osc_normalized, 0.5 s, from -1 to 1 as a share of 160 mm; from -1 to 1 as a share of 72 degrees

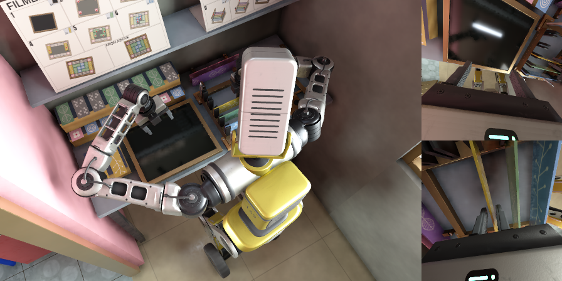R 385 -229 898, 0 0 -100, -99 11 0, 19. L 388 149 1048, -2 -21 -98, 0 -98 21, 85. Base. Camera -210 321 2049, 38 -25 -89, -57 -82 -1

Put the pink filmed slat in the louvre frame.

[-0.001, -0.001, 0.144, 0.000, 0.000, 0.000, 0.65, 0.000, 0.000, 0.000, 0.000, 0.000, 0.000, -0.55, 0.000, 0.000, 0.000]
